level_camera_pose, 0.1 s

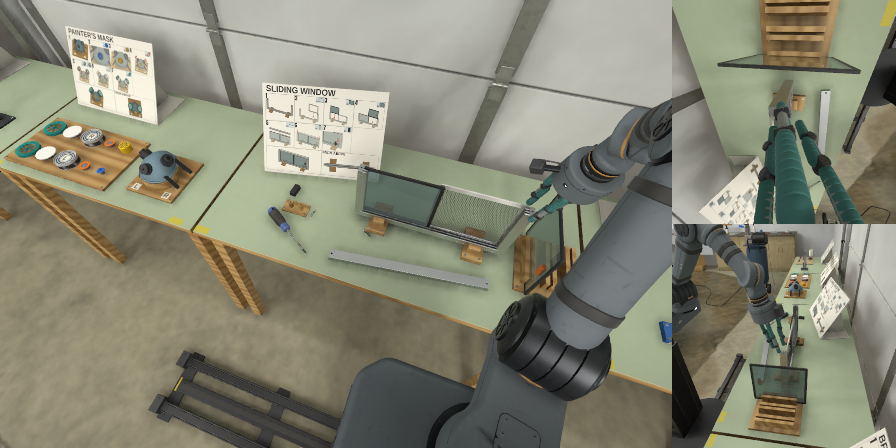R 492 628 481, 2 97 25, 41 22 -89, 36. Base. Camera 880, 0 82 57, 100 0 0
R623657370502597525541522411036 B500500500

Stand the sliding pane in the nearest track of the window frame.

R634657365507598521524519405036
